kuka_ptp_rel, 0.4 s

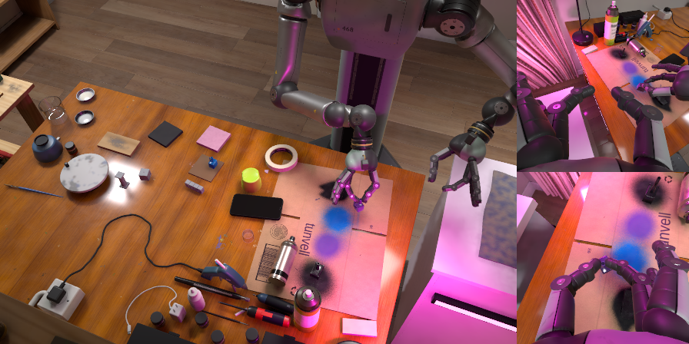R joints 29 2 -51 104 -21 -85 145, 548 129 92, 61 24 -76, 37 -93 0, 4, tips 0 -11 145, 23 78 145, 0 10 146, -23 78 145. L joints -13 50 31 135 -64 -17 168, 515 318 220, 79 -37 -50, -43 -90 -1, 24, tips 0 22 145, 23 -103 129, 0 -20 147, -23 -98 133. Torso joints 663. Camera 1323 185 1217, -54 -27 -80, -38 92 -5

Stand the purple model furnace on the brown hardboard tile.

R: PTP_REL {A1 -1.27, A2 -2.39, A3 6.10, A4 3.01, A5 -0.76, A6 -5.29, A7 -3.90}
R: GRIP(0.0)
L: PTP_REL {A1 0.04, A2 0.03, A3 -0.06, A4 0.01, A5 0.01, A6 -0.04, A7 0.03}
L: GRIP(24.5)
